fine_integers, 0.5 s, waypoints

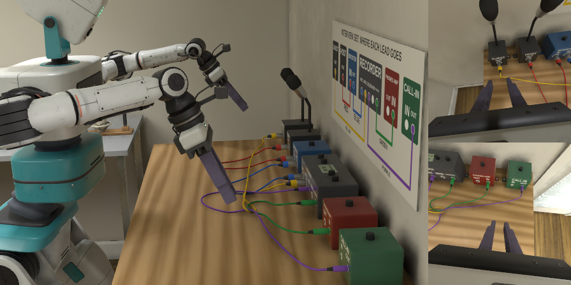R 529 -330 160, 42 4 -91, 9 -100 0, 23. L 496 560 150, 59 10 -80, 16 -99 0, 40. Base. Camera 652 -1472 598, -12 95 -27, 99 12 -4
52928,-32968,15996,-30419,-1304,-6766,2342,49565,55966,14992,-29199,-2310,-9762,3962,0,0,0

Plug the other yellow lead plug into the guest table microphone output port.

52942,-32963,15996,-30427,-1303,-6769,2342,47957,55772,16342,-29278,-2299,-9648,3962,-2,-1,0
